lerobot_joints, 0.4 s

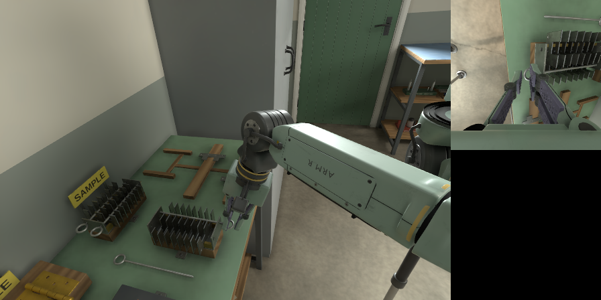R joints -88 107 77 127 82 78 -132, 639 136 923, 30 4 -95, 95 -3 30, 14. Torso joints 618. Base. Camera 517 494 1356, 28 -80 -54, -96 -28 -9
{"j1.pos": -87.7, "j2.pos": 106.7, "j3.pos": 77.2, "j4.pos": 127.3, "j5.pos": 82.3, "j6.pos": 78.1, "j7.pos": -131.7, "grip.pos": 12, "t1.pos": 617.8, "forward.pos": 0.0, "left.pos": 0.0, "turn_left.pos": 0.0}

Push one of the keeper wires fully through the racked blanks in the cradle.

{"j1.pos": -86.3, "j2.pos": 106.8, "j3.pos": 77.9, "j4.pos": 125.9, "j5.pos": 82.4, "j6.pos": 78.1, "j7.pos": -131.5, "grip.pos": 12, "t1.pos": 617.6, "forward.pos": 0.1, "left.pos": 0.1, "turn_left.pos": 0.0}
